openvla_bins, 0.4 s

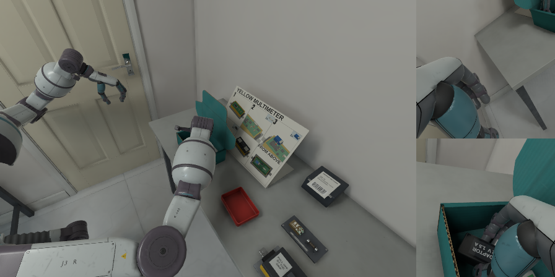R -66 27 986, -17 70 69, 15 -67 72, 37, tips 22 29 153, 30 85 154, 5 86 154. L -512 -213 1033, -1 73 68, -88 31 -35, 47, tips 22 -24 153, 30 -91 155, 6 -91 154. Base. Camera 1516, 1 -73 -68

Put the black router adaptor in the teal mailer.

128 113 114 128 128 128 85 127 114 130 128 136 130 128 133 129 167 127 121 141 176 153 101 128 128 128 128 128 128 128 128 128 128 128 128
